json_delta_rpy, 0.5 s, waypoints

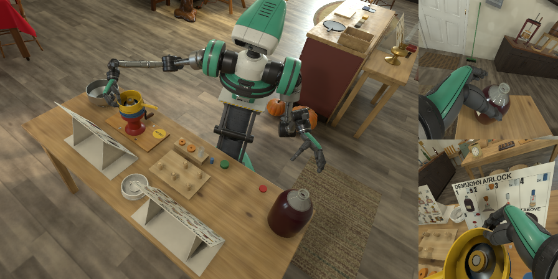R 361 -626 239, 29 71 -64, 85 -50 -17, 0, tips 14 40 124, 23 52 124, 5 53 125, -10 43 56, -22 41 51. L 498 353 341, 79 -14 -59, -17 -99 0, 96, tips 15 12 123, 21 -106 124, 4 -106 125, -13 -107 122, -28 -104 102. Base. Camera 1258 70 1182, -66 -13 -74, -29 95 9

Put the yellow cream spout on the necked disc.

{"right": {"position": {"x": -3.4, "y": 2.1, "z": -1.4}, "rotation": {"roll": -2.7, "pitch": -3.8, "yaw": 0.0}, "thumb": {"thumb_x": 4.9, "thumb_y": 28.9, "thumb_z": -14.5}, "index": {"index_x": -2.7, "index_y": -11.7, "index_z": -6.0}, "middle": {"middle_x": 0.6, "middle_y": -15.6, "middle_z": -8.9}, "ring": {"ring_x": -0.1, "ring_y": 0.2, "ring_z": -0.4}, "little": {"little_x": 0.6, "little_y": -0.9, "little_z": 0.8}}, "left": {"position": {"x": 0.1, "y": 0.3, "z": -0.1}}, "base": {"forward": 0.1, "left": 0.2, "turn_left": 0.0}}
